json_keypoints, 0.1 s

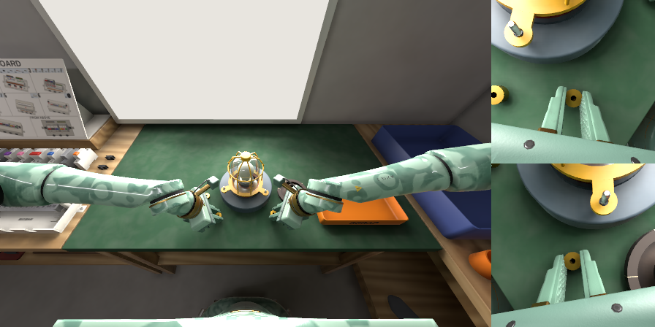R 391 -95 15, 19 39 -90, 91 -42 1, 19. L 385 91 16, 18 -39 -90, -91 -42 0, 19. Base. Head 0 49. Camera 162 0 526, 66 0 -75, 0 -100 0
{"right": {"points": [368.0, -142.7, 123.3, 373.4, -87.4, 15.3, 408.5, -103.5, 15.6]}, "left": {"points": [362.5, 138.6, 123.7, 367.0, 83.4, 15.5, 402.1, 99.5, 15.7]}, "base": [0.0, 0.0, 0.000], "head": [-0.001, 0.851]}

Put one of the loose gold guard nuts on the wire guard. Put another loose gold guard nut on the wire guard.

{"right": {"points": [368.9, -143.0, 127.6, 382.1, -91.4, 19.6, 400.4, -99.6, 19.7]}, "left": {"points": [362.3, 138.2, 128.1, 376.1, 87.0, 20.0, 394.3, 95.8, 20.0]}, "base": [-0.1, 0.0, 0.000]}
